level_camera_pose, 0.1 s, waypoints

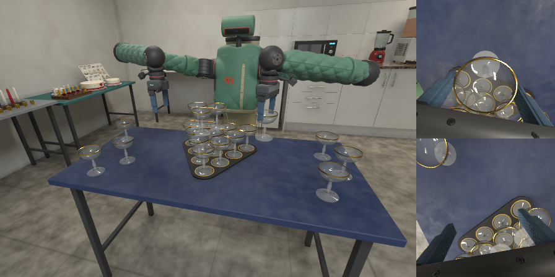R -222 258 923, 0 100 0, 22 0 98, 102. L 225 269 805, 0 100 0, -62 0 -78, 91. Base. Camera 1220, -1 42 91, 100 3 0
R444564481500600500522500598102 L556567451500600500438500422091 B500500500

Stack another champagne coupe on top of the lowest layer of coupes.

R437568478500600500513500599102 L549564453500600500438500421087
